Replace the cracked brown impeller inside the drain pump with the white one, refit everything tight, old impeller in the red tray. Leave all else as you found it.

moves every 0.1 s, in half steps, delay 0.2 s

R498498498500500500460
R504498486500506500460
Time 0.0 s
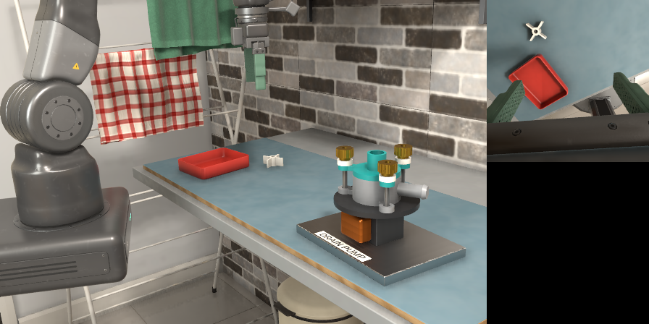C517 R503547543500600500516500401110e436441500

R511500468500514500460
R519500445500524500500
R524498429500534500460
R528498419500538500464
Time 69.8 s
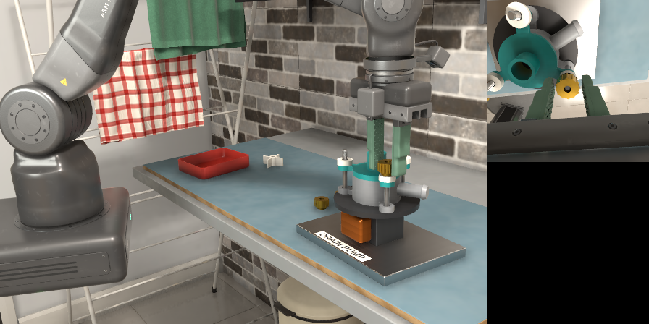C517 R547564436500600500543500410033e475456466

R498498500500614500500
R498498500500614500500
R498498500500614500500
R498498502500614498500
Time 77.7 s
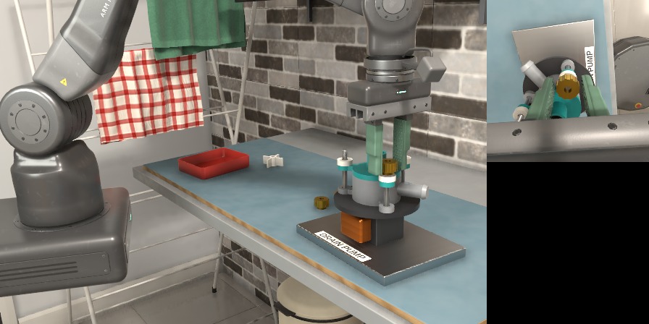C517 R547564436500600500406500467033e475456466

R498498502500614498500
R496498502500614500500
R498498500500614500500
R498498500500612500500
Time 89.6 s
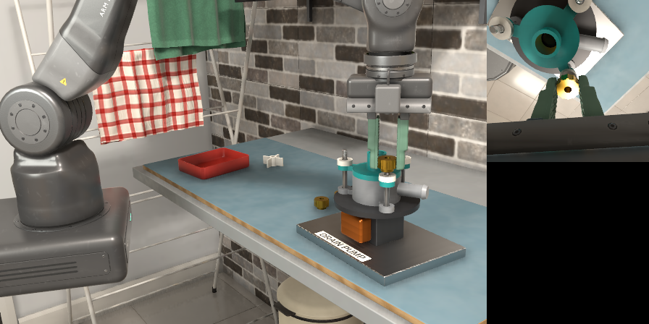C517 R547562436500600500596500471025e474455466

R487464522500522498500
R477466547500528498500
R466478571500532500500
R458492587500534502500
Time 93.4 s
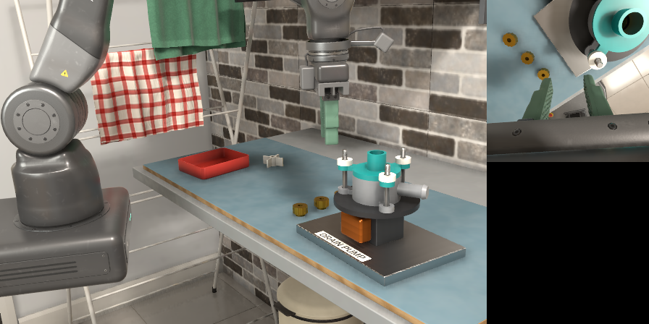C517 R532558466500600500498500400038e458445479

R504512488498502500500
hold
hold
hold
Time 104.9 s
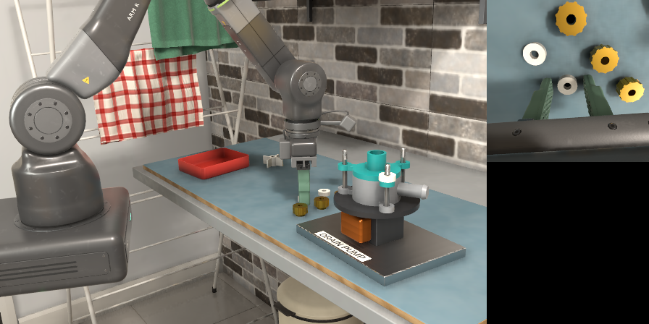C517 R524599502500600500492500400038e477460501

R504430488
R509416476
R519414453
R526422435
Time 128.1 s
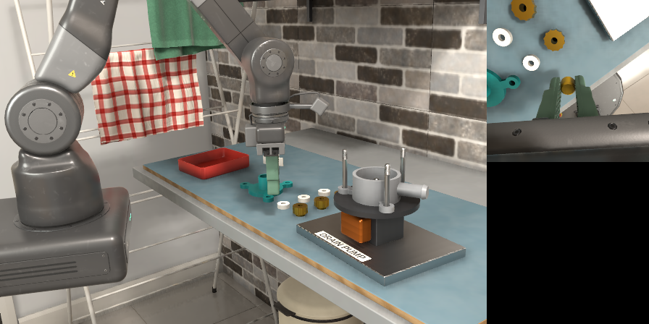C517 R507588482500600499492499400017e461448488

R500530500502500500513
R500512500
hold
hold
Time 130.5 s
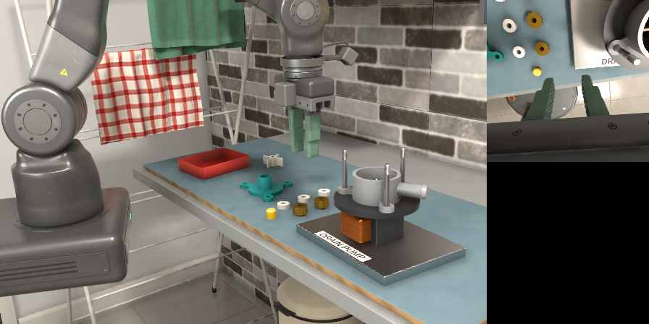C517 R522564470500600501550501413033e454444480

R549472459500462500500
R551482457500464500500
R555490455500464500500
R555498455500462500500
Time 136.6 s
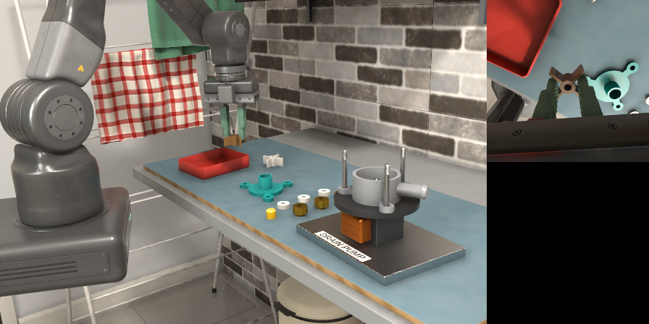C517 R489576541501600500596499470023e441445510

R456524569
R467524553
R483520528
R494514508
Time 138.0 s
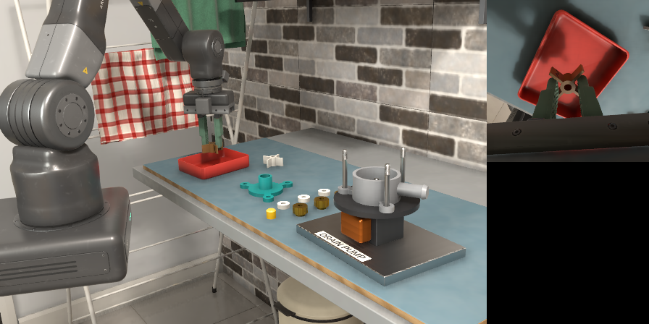C517 R476586562500600500596500470023e438451525

hold
R500498498
R500504498
R500518498
R500530498
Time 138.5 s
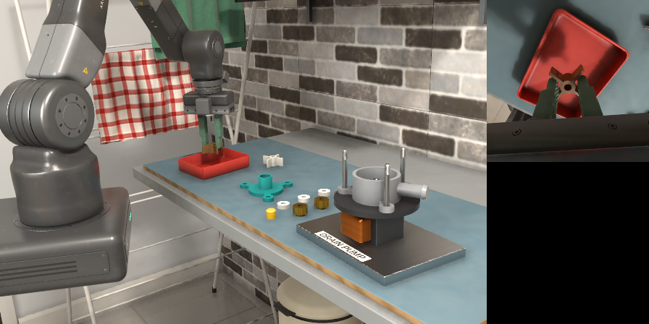C517 R476586562500600500596500470023e438451525

R500536498
R500534498
R500524498
R500512498500500500511
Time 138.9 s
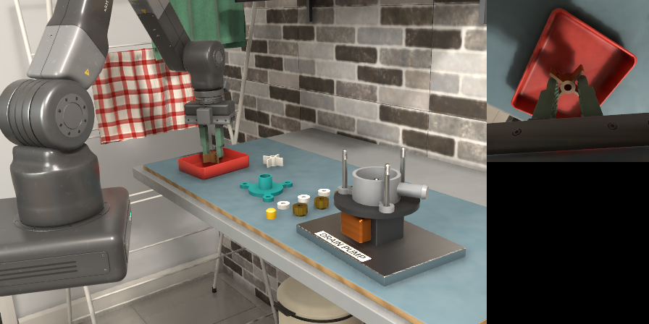C517 R476593562500600500596500470023e440454529

R498504498
hold
hold
hold
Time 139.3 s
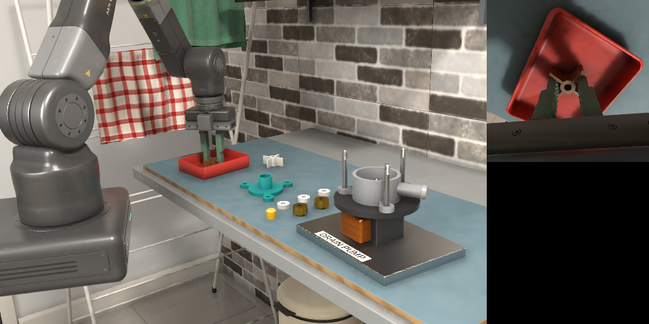C517 R476595562500600500596500470023e442456532

hold
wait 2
R500480498500502500500
R502462498500508500500
R510456498500522500500
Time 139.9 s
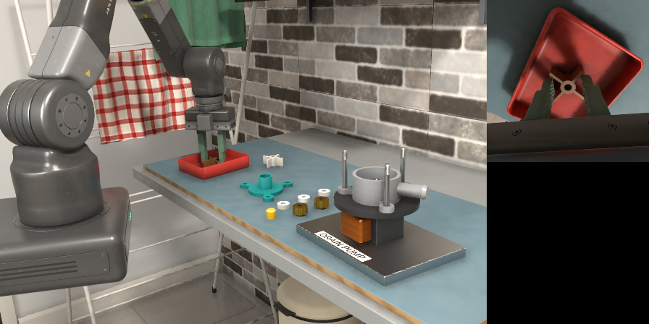C517 R476595562500600500596500470034e442456532

R520464497500534500500
R534476499500538500500
R546490499500538500500
R554496501500538500500
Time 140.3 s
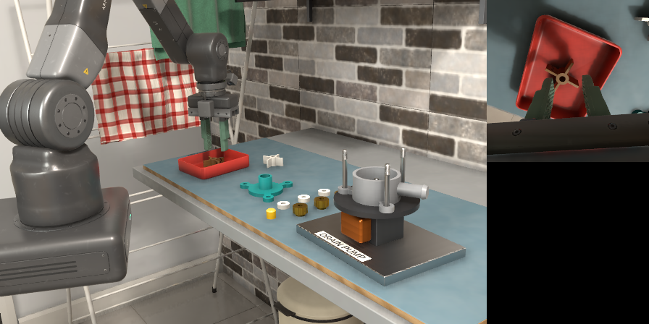C517 R479587562500600500589500454034e440452527

R558498498500540500500
R558498498500540500500
R556500499502538500500
R556500500502538500500
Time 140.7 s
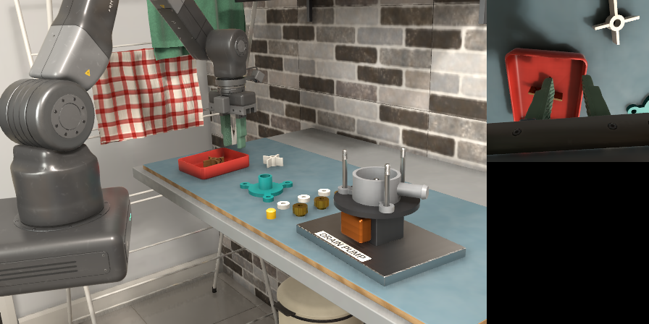C517 R491586562500600500572500430034e446454526

R556498498500540498500
R556498499500540498500
R554500499500538500500
R546510499500538500500
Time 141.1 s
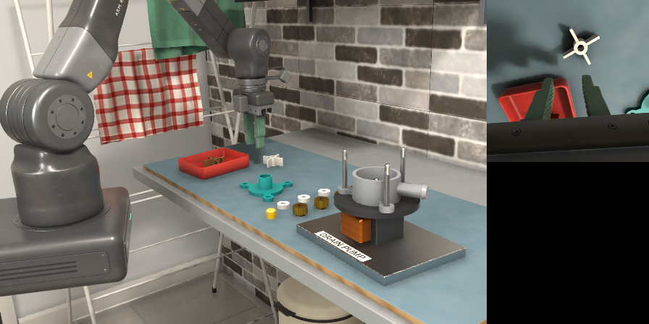C517 R503586563500600500548500413034e453457527

R532520499500536500500
R516520498500524500500
R506516498500512498500
R500508498
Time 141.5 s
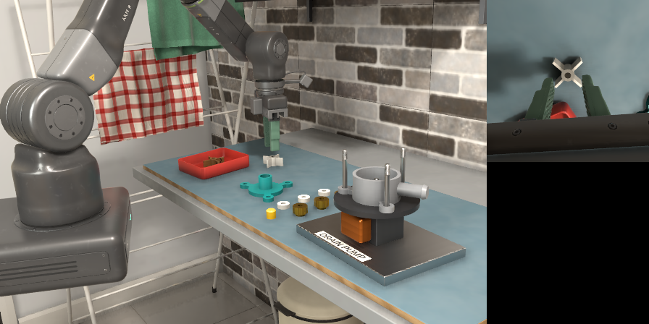C517 R512589563499600500523500403034e459461529

hold
hold
R496506498
R494514500
R496522500
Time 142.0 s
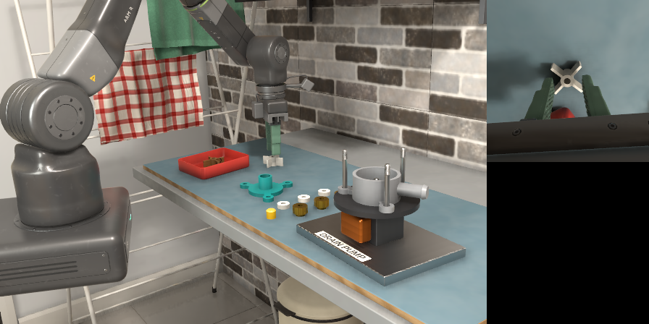C517 R512591563500600500520500402034e460463530

R498524498
R498516496
hold
hold
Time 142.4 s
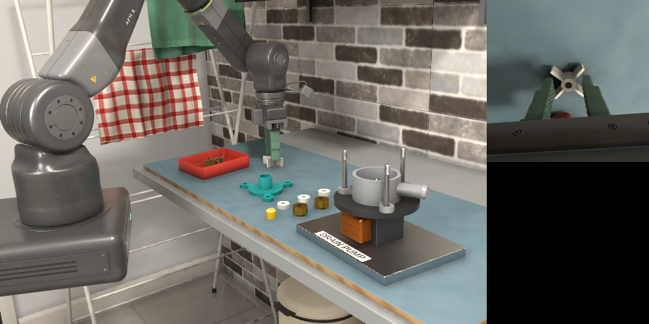C517 R511595563500600500521500402034e462465532

R498498498502500500466
hold
hold
hold
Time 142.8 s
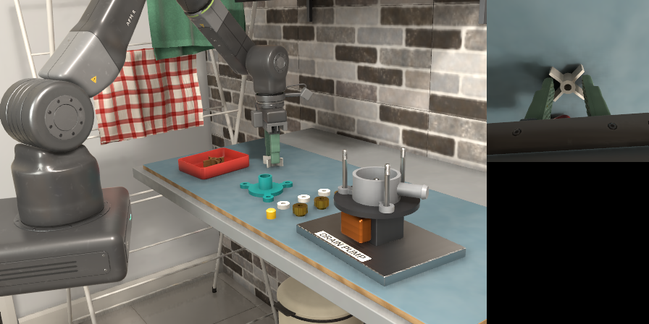C517 R511596563500600500521500402030e462465532

hold
hold
R500478498
R500458496
R504436486
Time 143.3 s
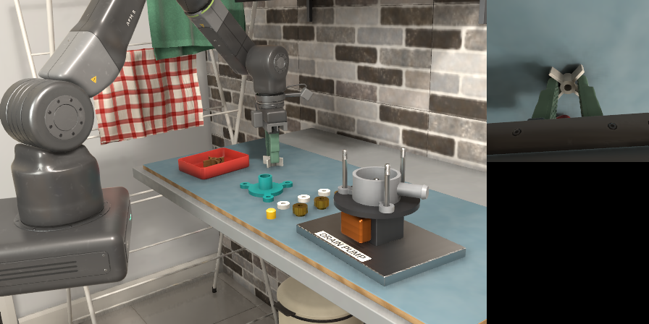C517 R511596563500600500521500402023e462465532

R507426470
R516434442
R524454415
R529466403
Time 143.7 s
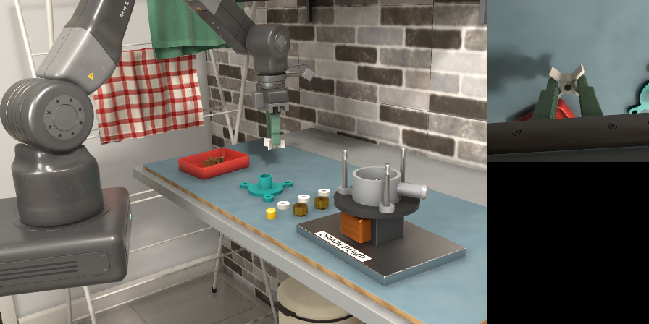C517 R513583559500600501521501402023e458459525

R529468401
R527468403498500500500
R527466403
R527468403
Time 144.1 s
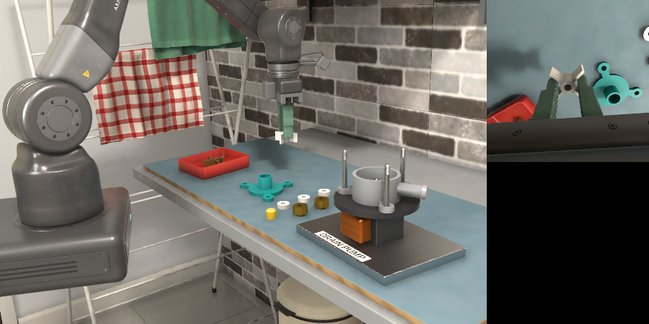C517 R519575539500600501521501402023e458452513

R529466403
R529466403
R529466403
R527468403
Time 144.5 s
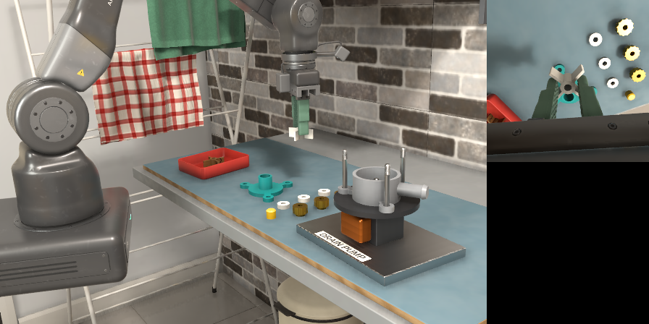C517 R525568518500600501521501402023e458449502

R527468403
R527468403
R527468405
R527468405
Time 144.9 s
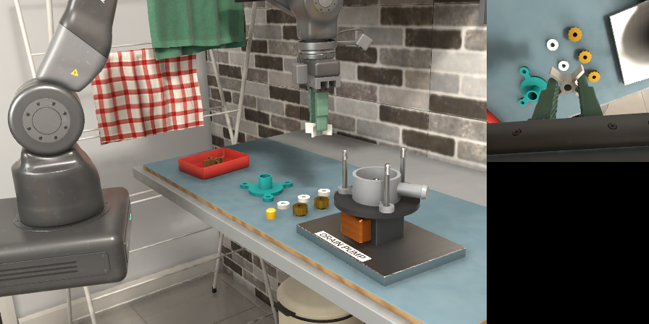C517 R532562498500600501521501402023e458447492

R529470403
R529476403
R529482401
R529488401
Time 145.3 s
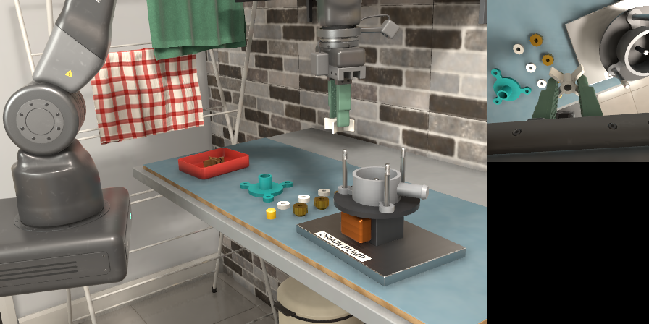C517 R538555477500600501521501402023e460447484

R527496403
R524510415
R518524433
R511540464
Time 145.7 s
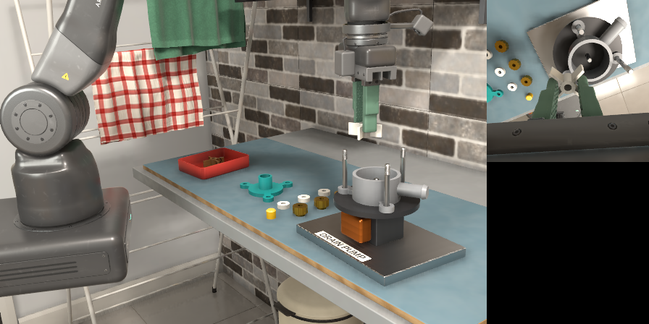C517 R545554456500600501521501402023e465449476

R502550490
R498542502
R498522502
R498508500
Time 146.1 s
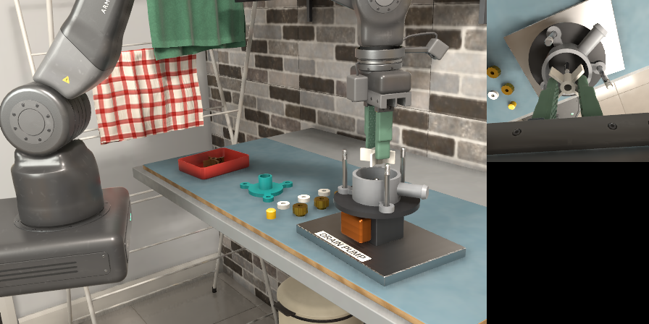C517 R547563450500600500521500402023e472453472

hold
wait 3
R496498502
R496498504
hold
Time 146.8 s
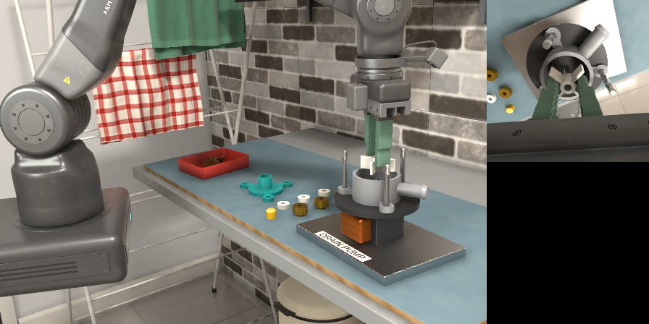C517 R547565449500600500521500402023e473454472

hold
hold
R498502500
R498506500
R498510500
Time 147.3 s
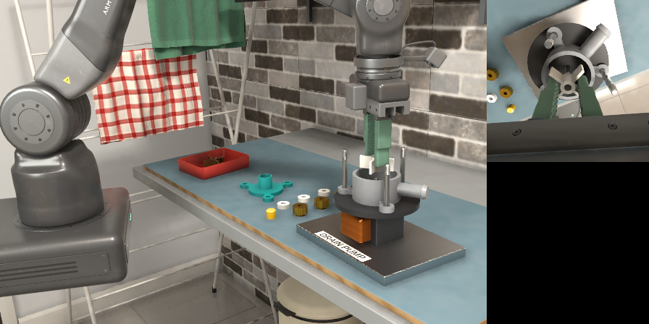C517 R547565450500600500521500402023e473454472

R498514500
R498520502
R498526502
R498528500
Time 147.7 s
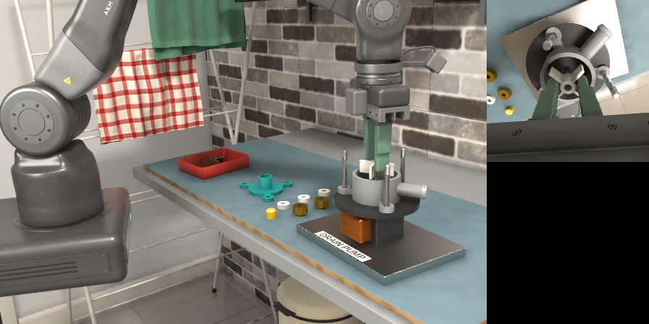C517 R547567450500600500521500402023e474455472

R496532500
R496538500
R496540502
R498540502
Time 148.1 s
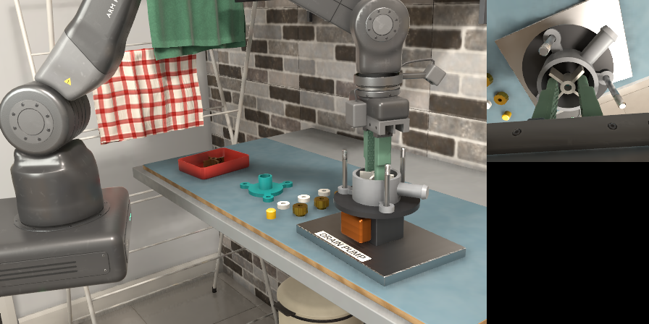C517 R547572450500600500521500402023e477457471

R498536500
R496532500
hold
hold
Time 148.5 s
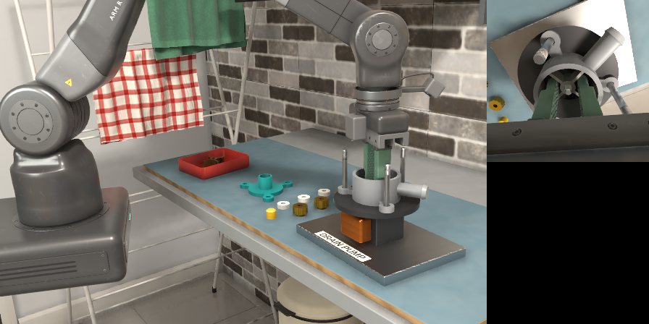C517 R547576450500600500521500402023e479458471

R496516500
R496502500500502502510
R496500500
hold
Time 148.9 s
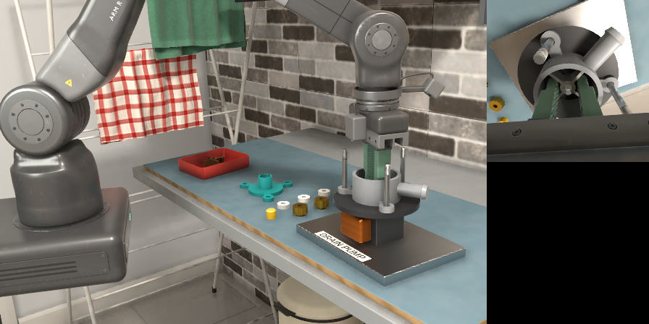C517 R547576450500600500521500402023e479458471

hold
hold
hold
R498480500
R498458500
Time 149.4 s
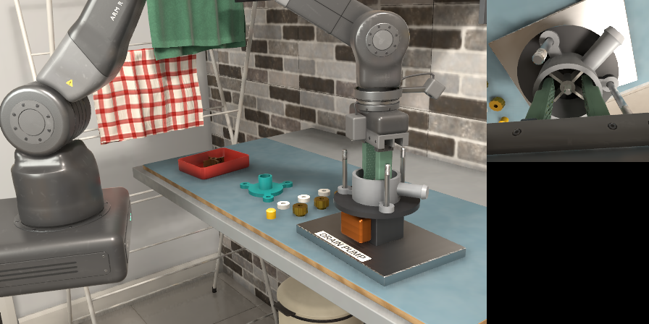C517 R547576450500600500520500402033e479458471

R498432502
R496420504
R486426510500502500500
R471442523500506500497
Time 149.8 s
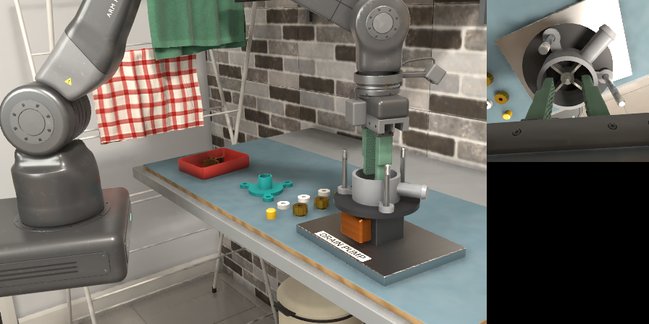C517 R547569450500600500520500402033e475455472

R447468543500510500500
R428492558500510500500
R420514564500512500500
R422528564500512500500
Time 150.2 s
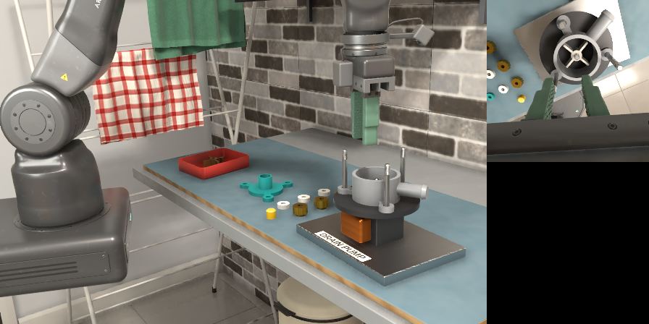C517 R541556455500600500516500401033e464449474

R428546558502512500500
R433562552502512500500
R439572548500512502500
R441574546500512502500
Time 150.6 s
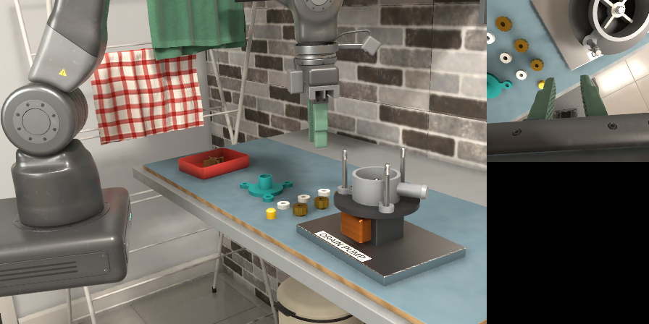C517 R525562468500600500507500400030e454444479

R443576546500512500500
R445576543502510500500
R459570531502510500500
R476560517500508500500
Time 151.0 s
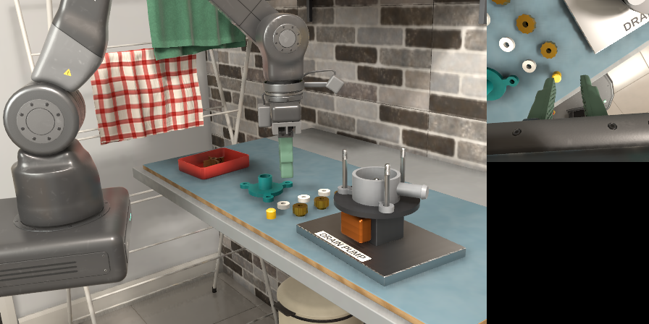C517 R512578478500600500498500400030e457445485

R490542508500504500500
R496522502
R498508500
hold
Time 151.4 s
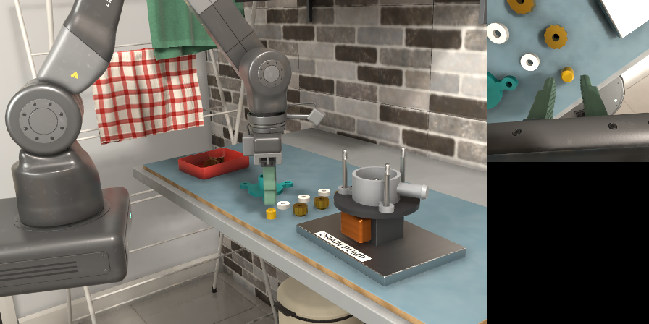C517 R506591483499600500493500400030e465450489

hold
hold
R500510500
R500522500
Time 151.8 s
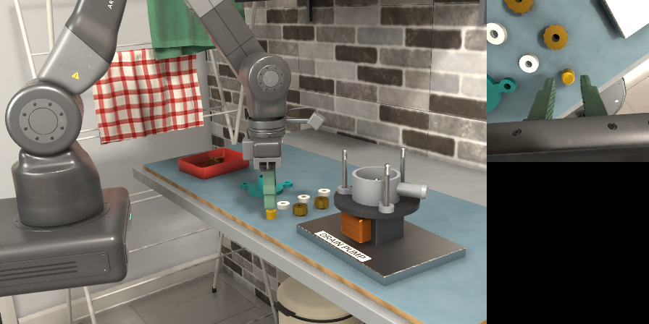C517 R506592483500600500493500400030e466451490

R498528500
R498524500
R498514500
hold
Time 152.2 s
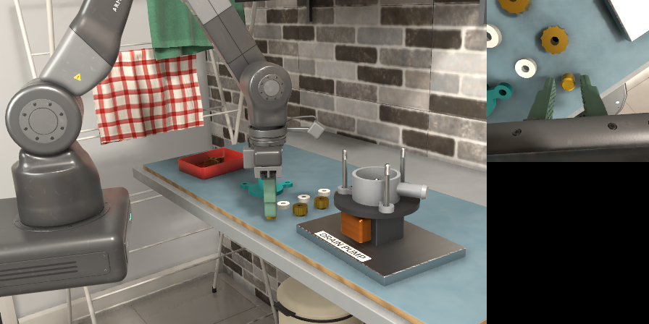C517 R506597483499600500493500400030e470453490

hold
R498500500500502500470
hold
hold
